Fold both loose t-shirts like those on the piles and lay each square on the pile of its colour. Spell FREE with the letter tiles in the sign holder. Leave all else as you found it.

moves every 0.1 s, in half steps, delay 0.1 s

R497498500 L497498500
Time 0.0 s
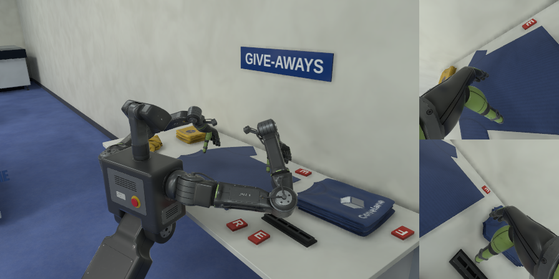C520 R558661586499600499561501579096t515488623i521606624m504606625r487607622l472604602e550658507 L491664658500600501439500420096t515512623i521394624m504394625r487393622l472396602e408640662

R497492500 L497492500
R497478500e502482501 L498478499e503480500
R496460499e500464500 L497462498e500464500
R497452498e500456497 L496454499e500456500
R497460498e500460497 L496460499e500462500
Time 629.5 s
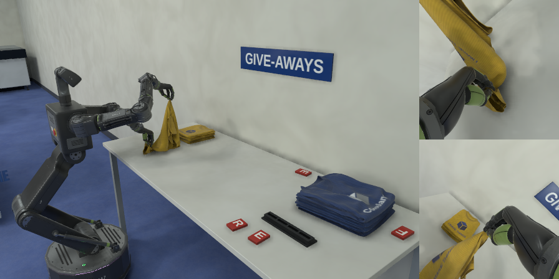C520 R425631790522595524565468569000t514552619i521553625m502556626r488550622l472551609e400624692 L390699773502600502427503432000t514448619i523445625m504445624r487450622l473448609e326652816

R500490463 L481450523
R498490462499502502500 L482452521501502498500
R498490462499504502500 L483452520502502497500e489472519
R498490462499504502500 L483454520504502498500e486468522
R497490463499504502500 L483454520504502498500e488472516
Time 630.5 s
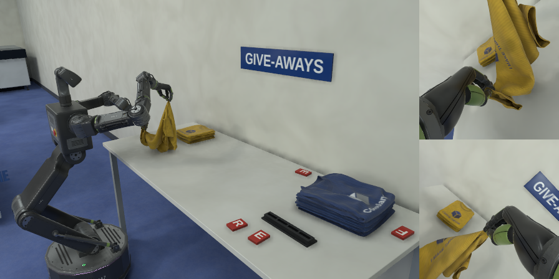C520 R425627768521596520570471565000t514552619i521553625m502556626r488550622l472551609e400623675 L382674783507600506425510435000t514448619i523445625m504445624r487450622l473448609e318635828

R496492455497504500500 L481454519502502497500e479462515
R496492455497504500500 L481452519502502497500e475446514
R494492454499504502500 L483450517504502498500e476452512
R496492452499504502500 L483450517502502497500
R496492452499504502500 L483450517502502497500
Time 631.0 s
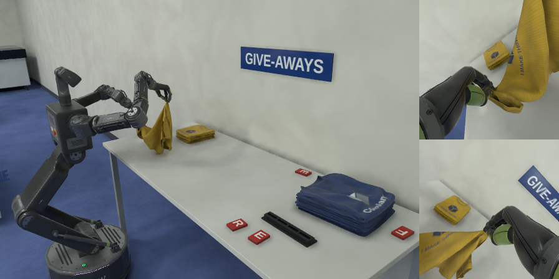C520 R425626756521596518573473563000t514552619i521553625m502556626r488550622l472551609e399623665 L378661788510599509424514436000t514448619i523445625m504445624r487450622l473448609e312624831

R496492452499504502500 L481452519502502497500e475466511
R496492452499504502500 L481454519502500497500e470452507
R497492453497504500500 L480454517504500498500e471460509
R497494450497506500500 L480452517504502498500e474474508
R499492447500508500500 L479450519502502497500e473478510
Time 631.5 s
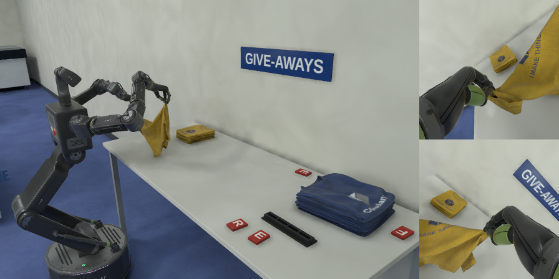C520 R425624742520597516575474560000t514552619i521553625m502556626r488550622l472551609e396625656 L373649793513598511424517438000t514448619i523445625m504445624r487450622l473448609e305615834

R500492443500508500500 L479450519502500497500t507472481
R499492440500508500500 L477448521502500497500
R498494439500508500500 L479448522502500497500e468474506
R498492439500508500500 L479448522502500497500e460460503
R499492440498506499500 L477448521502500497500e462462502
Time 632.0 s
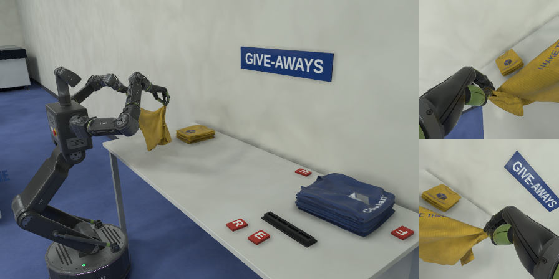C520 R425623726521597515580474554000t514552619i521553625m502556626r488550622l472551609e391627644 L368636798516598513424521439000t514447619i523445625m504445624r487450622l473448609e297609837

R500494443497506500500 L479450519502500497500
R501496448499508502500 L480458517502500497500
R502494454500508500500 L483462517502500497500
R500494463500508500500 L485468514502498497500
R499496472500508500500 L487474511502498497500
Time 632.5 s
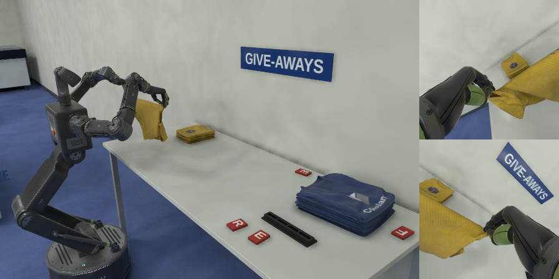C520 R426622712522597513583474549000t514553619i521553625m502557626r488550622l472551609e385629635 L364624802519597515425524439000t514447619i523445625m504445625r487450622l473448609e289602838

R497496483498506499500r500499500
L494496505501500498500
Li496524488
hold
Lm501512494
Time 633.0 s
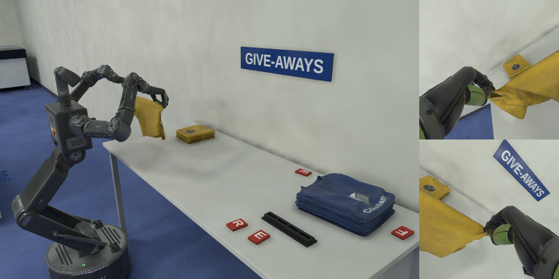C520 R426622709523597512585474547000t514553619i521553625m502557626r488549622l472551609e384629633 L363622803521597516425526439000t514447619i523445625m504445625r487450622l473448609e287601838

R498498499 Lr500501500
hold
hold
hold
hold
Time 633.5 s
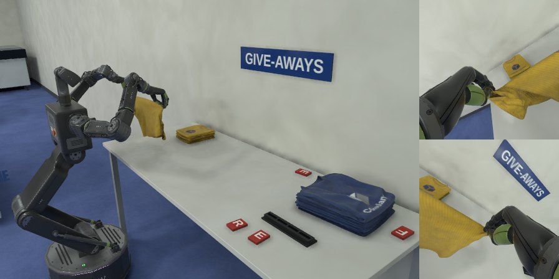C520 R426622709523597512585474547000t514553619i521553625m502557626r488549622l472551609e384629633 L363622803521597516425526439000t515448619i523445625m505445625r487451622l473448609e287601838

hold
hold
hold
hold
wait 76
R494512498498500503500 L494514498498500503500
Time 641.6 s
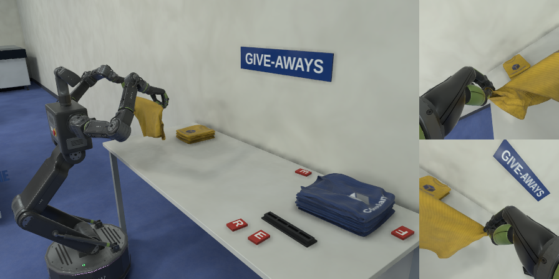C520 R426622709523597512585474547000t514553619i521553625m502557626r488549622l472551609e384629633 L363622803521597516425526439000t515448619i523445625m505445625r487451622l473448609e287601838

R490528497496500505500 L489530495495500506500
R484540495497502508500 L486544492495500506500
R482548494497502508500 L484550491495500506500
R482554494495500506500 L483554490495498506500
R484558495495500506500 L484558491495498506500e504516505
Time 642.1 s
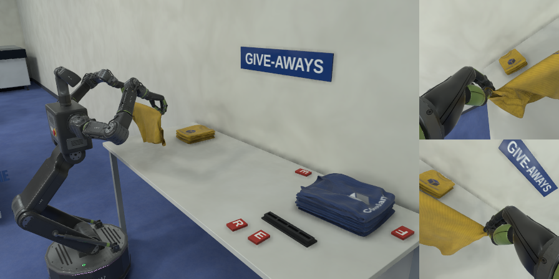C520 R423632708517598510586480547000t514553619i521553625m502557626r488549622l472551609e382632630 L360632801516598512424520438000t515448619i523445625m505445625r487451622l473448609e288605839

R485558497495500506500 L488560493495500506500
R488558499495500506500 L491560496495500506500
R496558502495500506500 L496560499495500506500
R505560504496500505500 L502564504496500505500
R510562507496500505500 L507566508496500505500
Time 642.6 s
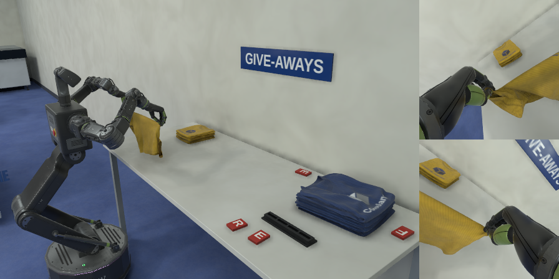C520 R420648707511599506587487548000t514553619i521553625m502557626r488549622l472551609e377635625 L359648799510599508423513437000t515447619i523445625m505445625r487451622l473448609e290611841

R513562509 L510566510
R516560512499502504500 L512562514498500503500
R518556513499502504500 L515558513498500503500e505528506
R521552515 L518552516
R524546518500502497500 L523548517500502500500
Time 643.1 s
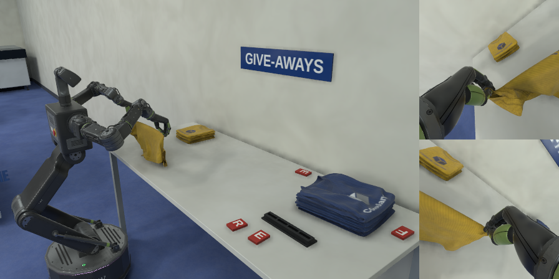C520 R424664710507600504587492548000t514553619i521553625m502557626r488549622l472551609e377637625 L363664802507600506423509437000t515447619i523445625m505445625r487451622l473448609e292620843

R529542521501504496500 L527544520501502498500
R534540525 L531542525501502496500
R539538528502504497500e523504522 L537540527
R544536532e527504527 L542538531502502497500
R545534533501504496500e530506534 L544538532
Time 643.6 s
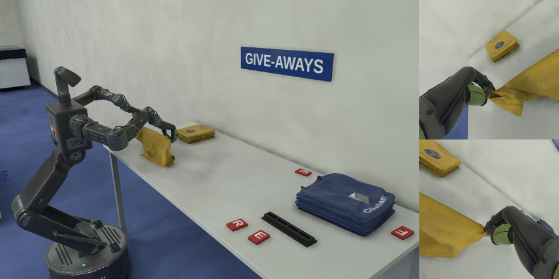C520 R434676716509599505588489546000t514553619i521553625m502557626r488549622l472551609e381639630 L372675808509599507422511439000t515447619i523445625m505445625r487451622l473448609e294627844

R546534532501504496500 L544540532502502497500
R545534530 L542536531
R542536531501502496500 L542536531502502497500
R544538532501504496500 L542540531502502497500e515518493
R546540532502504494500 L542542531
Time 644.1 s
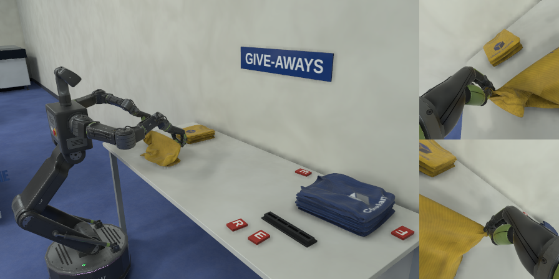C520 R446686725512599505589487543000t514553619i521553625m502557626r488549622l472551609e389642639 L385686817511599508421513440000t515447619i523445625m505445625r487451622l473448609e297634843

R546542532504504495500 L545542533502502497500
R548542533502504497500 L548544536501504496500
R548542536501506496500e522516548 L550544534
R548540536502506494500e520514550 L547544534501502498500
R545538530502504494500 L542540531502504497500
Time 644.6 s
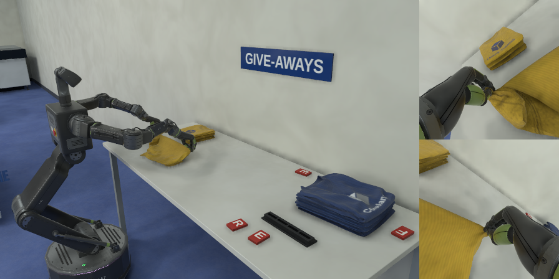C520 R459698734515599507590483540000t514553619i521553625m502557626r488549622l472551609e395647650 L398697825512599509420515442000t515447619i523445625m505445625r487451622l473448609e302640840

R538534526501504496500 L537536527
R531526523501504496500 L531528523502502497500
R523518519501504496500 L521522518502502497500
R511510508 L509512512501502498500
hold
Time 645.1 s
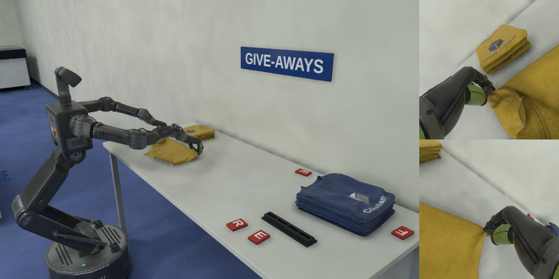C520 R469706740518598507591480537000t514553619i521553625m502557626r488549622l472551609e398651661 L407705832514599510419517445000t515447619i523445625m505445625r487451622l473448609e308646837

hold
hold
L497500500
R499498502
hold
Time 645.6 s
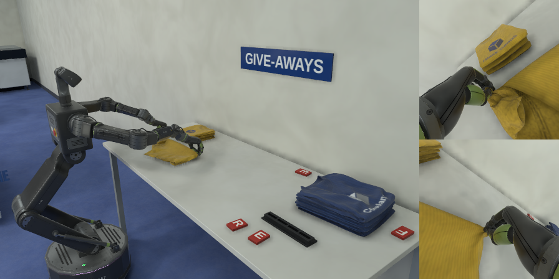C520 R469706740519598507591480537000t514553619i521553625m502557626r488549622l472551609e398652661 L407705832514599510418517445000t515447619i523445625m505445625r487451622l473448609e308646836

hold
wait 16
L498504499498500503500
L501510498496500505500t506473482
L500508500496500505500t504481489i497518492m499509496r500498500l499499500
Lt502502500i498505497m499501499r500493500l500494500
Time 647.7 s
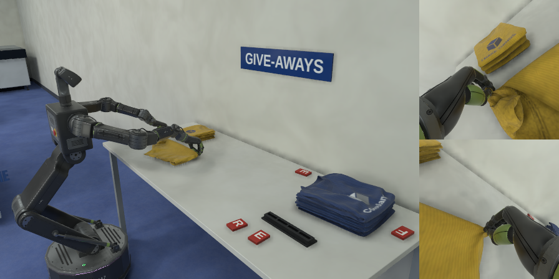C520 R469706740519598507591480537000t514553619i521553625m502557626r488549622l472551609e398652662 L407707831512599508418515445000t515447619i523445625m505445625r487451622l473448609e309647836

L496496502499500502500t500517505i499497500m499496500r500489500l500492500
L494496501499500502500t500520505i499495500m500494500
L494496501499500502500t501524505i498492500m500492500r500493500l500493500
R497496500501500498500 L496496499499500502500i499493500r500495500l500493500
L496496499499500502500t500506500i500495500m500495500r500495500l500493500
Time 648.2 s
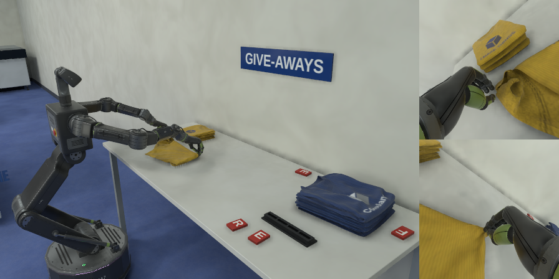C520 R469706740519598507591480537000t513553619i521553625m502557626r488549622l472551609e398652662 L407707832510599507418512444013t515467624i521440625m504439625r487439622l473439609e309647835

L494494501498500503500t500501500i500497500r500496500e504490498
L492486504496500505500
L490474507496500505500m500499500l500498500
L486460512495500506500i500499500
L484450515494502508500t500501500i500499500m500499500r500499500
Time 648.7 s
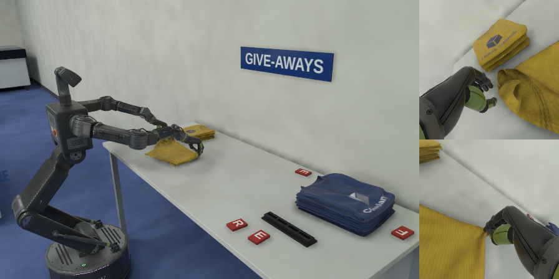C520 R469706740519598508591479536000t513553619i521553625m502557626r488549622l472551609e398652661 L406705832506600504418508444024t515473624i521434625m504434625r487433622l473432609e309644836

L483446513494502508500l500499500
L485448507495500506500t500502500i500498500m500498500r500498500l500498500
L485450497497502508500
L481452486497504508500t500502500i500498500m500498500r500498500l500498500e500470500
L475452474495504506500e496468502
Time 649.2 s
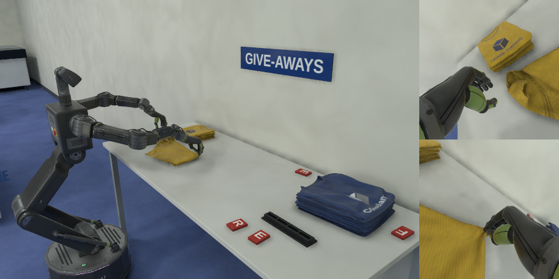C520 R469706740519598508591479537000t513553619i521553625m502557626r488549622l472551609e398652661 L402692834499600500417499445028t515475624i521432625m504432625r487431622l472429609e306637838

L469452465495504506500t500502500i500498500m500498500r500498500l500498500
L466452455495504506500
L462456450497504508500t500502500i500498500m500498500r500498500l500498500
L462458447497506508500
L461460444495506506500t500502500i500499500m500498500r500498500l500498500
